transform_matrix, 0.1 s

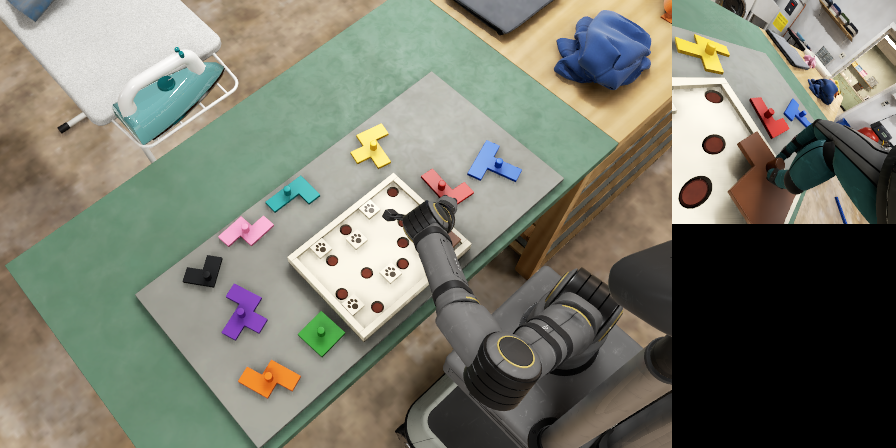R 374 0 74, 1 0 -100, 23 -97 0, 4, tips 13 27 104, 13 50 105, 6 37 53. Base. Camera 4 559 1323, 36 -29 -89, -67 -75 -3
matrix: 0.973 0.231 0.005 0.374 0.231 -0.973 0.001 0.000 0.005 0.000 -1.000 0.074; gripper: 0.004; thumb: 0.013 0.027 0.104; index: 0.013 0.050 0.105; middle: 0.006 0.037 0.053
base: 0.000 0.000 0.000

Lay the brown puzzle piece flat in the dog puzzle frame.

matrix: 0.975 0.222 0.000 0.374 0.222 -0.975 -0.002 -0.001 -0.001 0.002 -1.000 0.072; gripper: 0.000; thumb: 0.014 0.037 0.100; index: 0.015 0.039 0.101
